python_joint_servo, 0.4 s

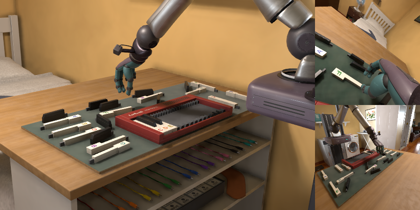R joints -18 49 0 91 -67 16 87, 641 152 96, -1 0 -100, 99 -13 -1, 27, tips 15 26 124, 24 67 126, 6 67 125, -10 40 66, -21 39 60. Torso joints 727. Base. Camera -356 1037 496, 65 -69 -32, -72 -69 3
arm.servo_j([-0.316, 0.854, -0.005, 1.586, -1.170, 0.277, 1.519])
arm.gripper.move(0.027)
arm.move_thumb(0.015, 0.026, 0.124)
arm.move_index(0.024, 0.067, 0.126)
arm.move_middle(0.006, 0.067, 0.125)
arm.move_ring(-0.010, 0.040, 0.066)
arm.move_little(-0.021, 0.039, 0.060)
torso.move(0.727)
base.move(0.000, 0.000, 0.000)

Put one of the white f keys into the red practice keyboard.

arm.servo_j([-0.379, 0.913, -0.095, 1.573, -1.229, 0.215, 1.633])
arm.gripper.move(0.023)
arm.move_thumb(0.015, 0.028, 0.124)
arm.move_index(0.024, 0.065, 0.125)
arm.move_middle(0.006, 0.065, 0.125)
arm.move_ring(-0.010, 0.041, 0.066)
arm.move_little(-0.021, 0.039, 0.059)
